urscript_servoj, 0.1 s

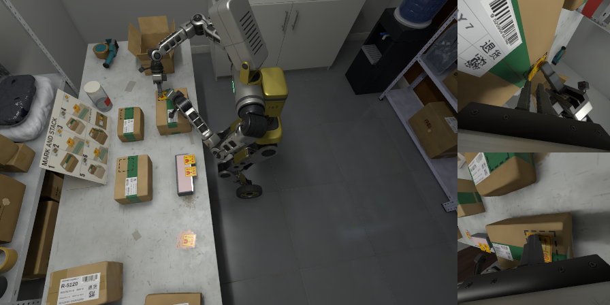R joints 95 50 -105 88 120 -60 22, 499 -175 120, 4 51 -86, 11 -86 -50, 0. L joints 23 -6 -40 106 25 -65 104, 442 -154 140, 45 -77 -46, 58 -14 80, 13. Torso joints 340. Base. Camera 222 758 1138, -7 -47 -88, -100 8 3
servoj([1.6558, 0.8710, -1.8400, 1.5417, 2.0925, -1.0417, 0.3923]) # right
rq_move(255) # right
servoj([0.4007, -0.1042, -0.6911, 1.8476, 0.4444, -1.1349, 1.8170]) # left
rq_move(226) # left
set_torso([0.340])
set_base([0.000, 0.000, 0.0000])

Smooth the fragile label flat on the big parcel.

servoj([1.6668, 0.8718, -1.8377, 1.5485, 2.0872, -1.0519, 0.4062]) # right
servoj([0.3733, -0.0448, -0.6665, 2.0030, 0.4708, -1.2294, 1.8482]) # left
